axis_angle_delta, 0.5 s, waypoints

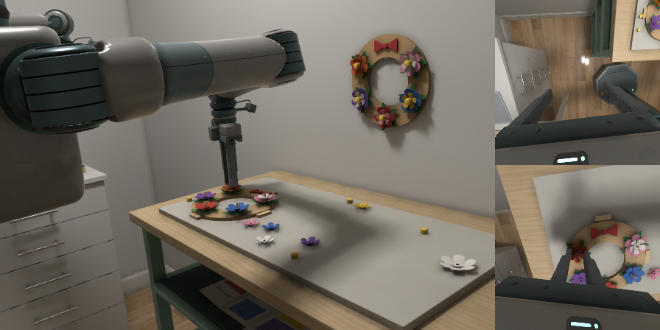R 607 94 59, 0 0 -100, -37 -93 0, 30. L 353 475 274, 0 0 -100, 0 -100 0, 128. Base. Camera -174 -881 401, 64 73 -23, 74 -67 -9

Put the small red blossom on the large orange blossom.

right position: 0.0 0.0 0.0; rotation: 0.02 1.00 -0.03 0.1; gripper: 3.1
left position: 0.0 0.0 0.0; rotation: 0.98 -0.16 0.09 0.1
base: 0.0 0.0 0.0
